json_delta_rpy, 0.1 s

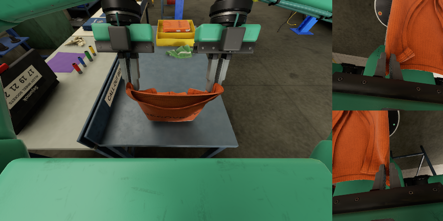R 329 -117 1202, -47 1 -89, -1 -100 0, 8. L 333 84 1201, -47 1 -88, 0 -100 -1, 8. Base. Head 0 56. Camera 126 0 1397, 56 0 -83, 0 -100 0

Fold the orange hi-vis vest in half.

{"right": {"position": {"x": 2.9, "y": 0.0, "z": -3.9}, "rotation": {"roll": -0.2, "pitch": 0.2, "yaw": 0.2}, "grip": 0.04}, "left": {"position": {"x": 2.9, "y": -0.2, "z": -3.3}, "rotation": {"roll": -0.1, "pitch": 0.3, "yaw": 0.0}, "grip": 0.04}}
